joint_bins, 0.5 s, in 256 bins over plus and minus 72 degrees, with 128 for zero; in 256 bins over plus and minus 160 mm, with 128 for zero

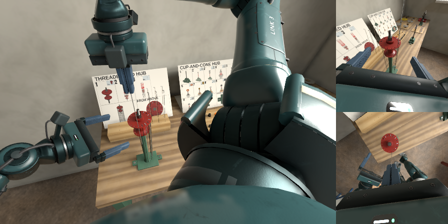R joints 148 62 -122 124 120 -95 108, 332 -265 456, 2 -4 -100, -80 -61 0, 1. L joints 79 12 -98 93 -44 20 -75, 373 -209 314, -17 -92 -34, -94 25 -21, 110. Torso joints 485. Base. Head -55 43. Camera 76 -68 659, 42 -60 -68, -82 -57 0

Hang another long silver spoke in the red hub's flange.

98 137 125 142 96 146 135 1 128 128 128 128 128 128 128 255 128 128 128 128 128 128
